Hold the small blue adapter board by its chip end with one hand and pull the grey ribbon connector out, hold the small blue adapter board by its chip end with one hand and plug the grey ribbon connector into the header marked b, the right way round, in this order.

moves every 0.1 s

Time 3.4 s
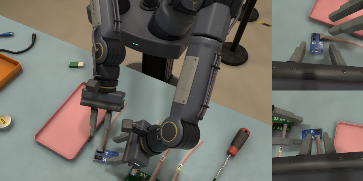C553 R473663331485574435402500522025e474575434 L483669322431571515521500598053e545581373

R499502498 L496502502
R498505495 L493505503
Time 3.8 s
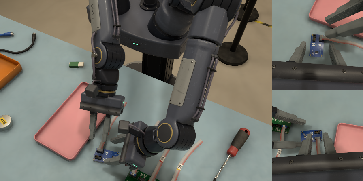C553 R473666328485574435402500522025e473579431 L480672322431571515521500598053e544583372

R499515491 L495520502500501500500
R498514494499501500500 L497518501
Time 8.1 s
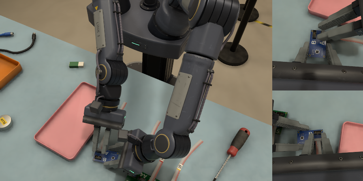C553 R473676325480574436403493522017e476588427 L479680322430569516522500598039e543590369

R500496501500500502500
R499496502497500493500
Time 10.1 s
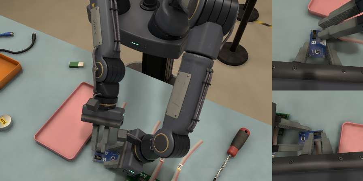C553 R473674325485574435403500522017e475586427 L479680322430570516522500598039e543589369

R499496501
R498496498
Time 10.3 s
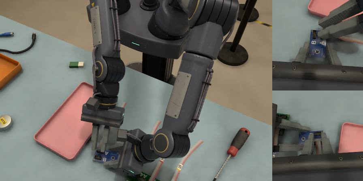C553 R473674325485574435403500522017e474585428 L479680322430570516522500598039e543589369

R497498494
R498500491
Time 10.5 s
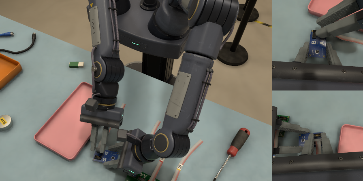C553 R472673323485574435403500522017e473586427 L479680322430570516522500598039e543589369

R498501491
R498501494
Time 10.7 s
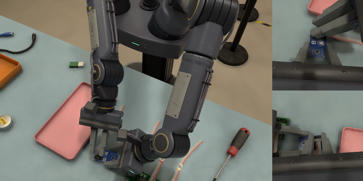C553 R472674321485574435403500523017e472588426 L479680322430570516522500598039e543589369

R499501498
hold
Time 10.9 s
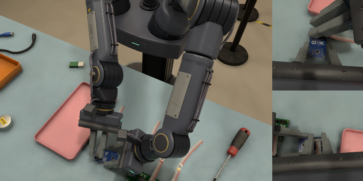C553 R472674320485574435403500522017e472589425 L479680322430570516522500598039e543589369

R499500501
hold
hold
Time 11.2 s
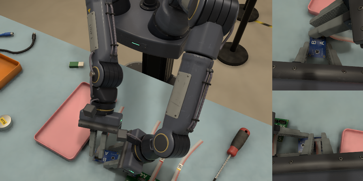C553 R471674320485574435403500522017e472589425 L479680322430570516522500598039e543589369

R500501500
R500503500
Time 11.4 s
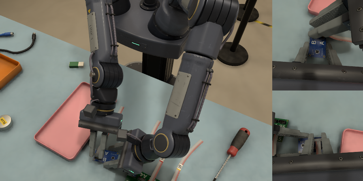C553 R471675320485574435403500522017e472590425 L479680322430570516522500598039e543589369

R500505501
R500505501
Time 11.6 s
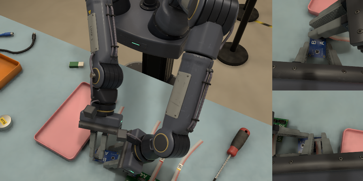C553 R471675320485574435403500522017e472590425 L479680322431570516522500598039e543589369

R500506501
R500507501
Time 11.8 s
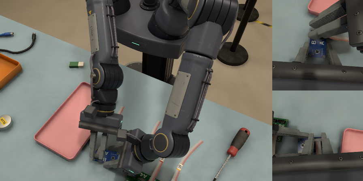C553 R471675320485574434403500522017e472591425 L479680322431570516522500598039e543589369

hold
hold
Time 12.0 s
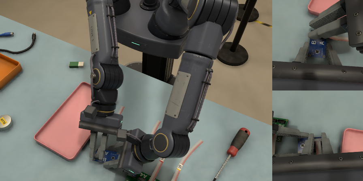C553 R471676320485574434403500522017e472591425 L479680322431570516522500598039e543590369

R499503501
R499501501
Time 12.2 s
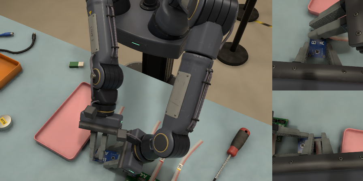C553 R471676320485574434403500522017e472591425 L479680322431570516522500598039e543590369

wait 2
R500500501500500500510
R500500501500500500505
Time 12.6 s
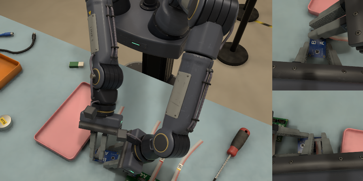C553 R471676320485574435403500522017e472591425 L479680322430570516522500598039e543589369

hold
hold
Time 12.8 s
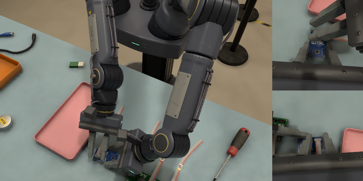C553 R472676320485574435403500522027e472591425 L479680322430570516522500598039e543590369

hold
hold
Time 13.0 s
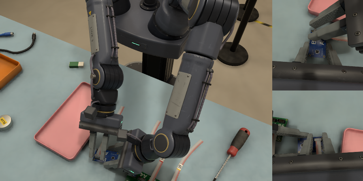C553 R472676320485574435403500522022e472591425 L479680322430570516522500598039e543590369

hold
hold
R499496500
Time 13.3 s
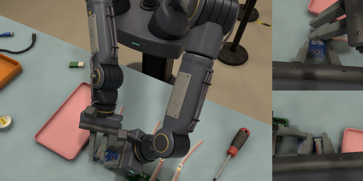C553 R472676320485574435403500522022e472591425 L479680322430570516522500598039e543589369

R498493501
R494494502
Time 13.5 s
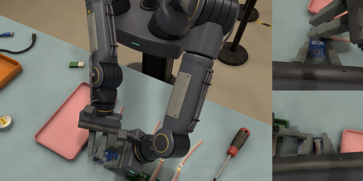C553 R471674320485574435403500522022e472590425 L479680322430570516522500598039e543589369

R490498504
R491502504
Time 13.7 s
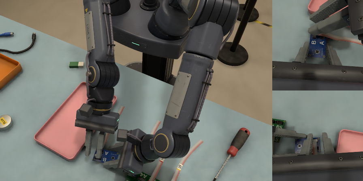C553 R469674321485574435403500522022e470589425 L479680322430570516522500598039e543590369

R495505503
R498507502
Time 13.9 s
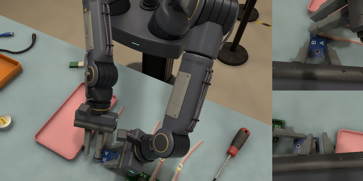C553 R468675321485574434402500522022e470589425 L479680322430570516522500598039e543589369

R499511503
R499514504
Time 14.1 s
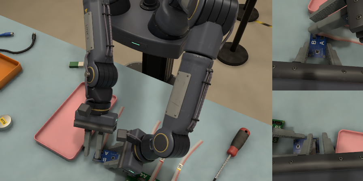C553 R468675321485573433402501522021e470589425 L479680322431570516522500598039e543590369

R499516505
R499515505
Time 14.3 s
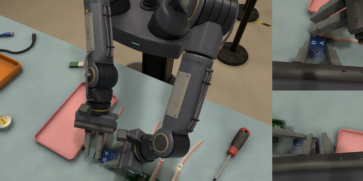C553 R468676321486572433402501522021e471590425 L479680322431570516522500598039e543590369

R499516506
hold
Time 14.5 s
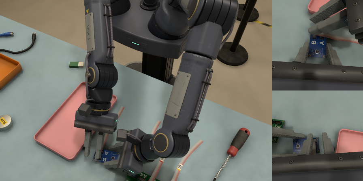C553 R468676321486572432402501522021e472590425 L479680322431570516522500598039e543590369

hold
hold
R499515505
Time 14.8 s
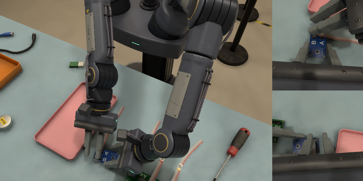C553 R468676321486572432402501522021e472590425 L479680322431570516522500598039e543590369

R499510505
R498504504
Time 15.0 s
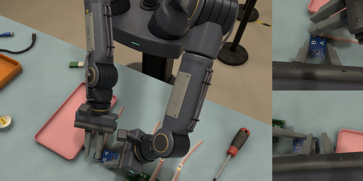C553 R468676321486573433402501522022e471590425 L479680322430570516522500598039e543590369

R498499503 L500504501
R498494502 L500501501
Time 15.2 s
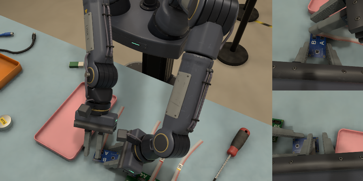C553 R468675321485574434403500522022e470589425 L479680322430570516522500598039e543590369

R499493501
L500500502
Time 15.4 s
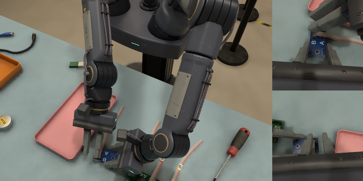C553 R468674321485574435403500522022e470588425 L479680322430570516522500597039e543589369

hold
hold
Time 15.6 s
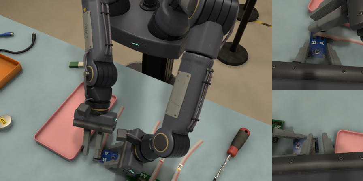C553 R468674321485574435403500522022e470588425 L479680322431570515522500598039e543589370

L500500502500500499513
hold
hold
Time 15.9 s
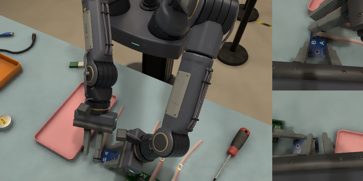C553 R468674321485574435403500522022e470588425 L479680322431571515522500598039e543589370

hold
hold
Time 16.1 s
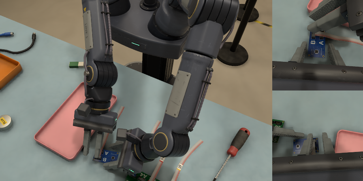C553 R468674321485574435403500522022e470588425 L479680323431571516522500598049e543589370

hold
R500496501 L500496500
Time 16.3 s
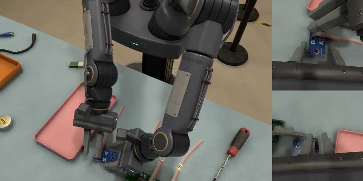C553 R468674321485574435403500522022e470588425 L479680323431571516522500598052e543589370

R500489502 L500489500
R500479504e493489505 L502480500
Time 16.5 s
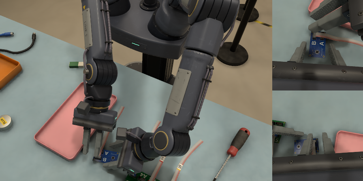C553 R468671321485574435403500522022e469587426 L479678322431571516522500598052e543587370

R501471508e492482509 L506472500
R502465511 L510465499
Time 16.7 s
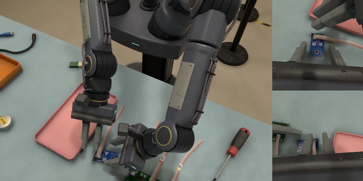C553 R468664323485574435403500522022e468583428 L481671322431571516522500598052e544584372

R504461515 L514462499
R504464517 L516464498
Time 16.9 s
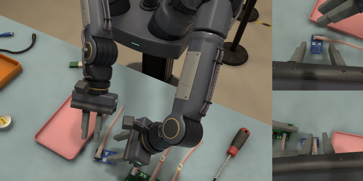C553 R469656326485574435403500522022e467577432 L485663321431571515522500598052e546580375

R503466517 L516467497
R503472515 L515472497
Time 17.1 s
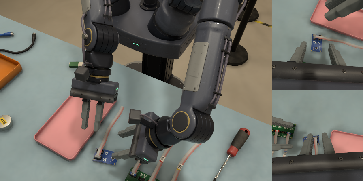C553 R470648329485574434402500522022e467571436 L488656320431571515522500598052e547576377

R502478513 L513478498
R502485509 L508485500
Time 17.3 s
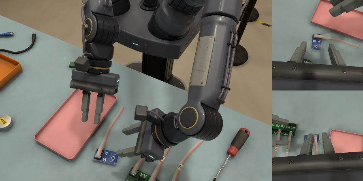C553 R470644332485574435402500522022e467567440 L491652320431571516522500598052e549574378

R500493505 L503493501
hold
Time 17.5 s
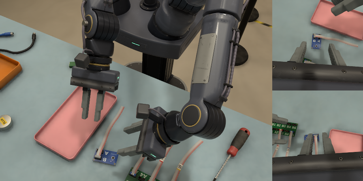C553 R470644332485574435403500522022e466566441 L491651320431571516522500598052e549574379

hold
hold
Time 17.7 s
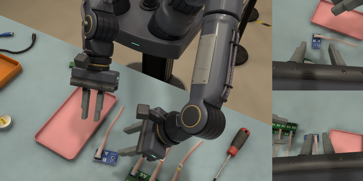C553 R470644332485574435403500522022e466566441 L491651320431571516522500598052e549574379

R500499502
hold
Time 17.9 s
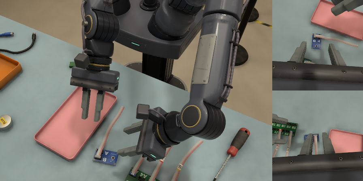C553 R470644332485574435403500522022e466566441 L491651320431571516522500598052e549574379

hold
hold
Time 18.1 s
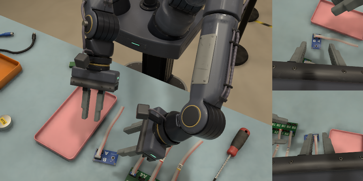C553 R470644332485574435403500522022e466566441 L491651320431571516522500598052e549574379

hold
hold
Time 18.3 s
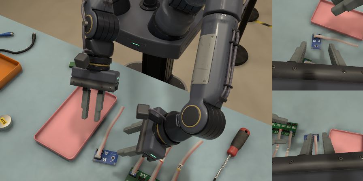C553 R470644332485574435403500522022e466566441 L491651320431571516522500598052e549574379

done
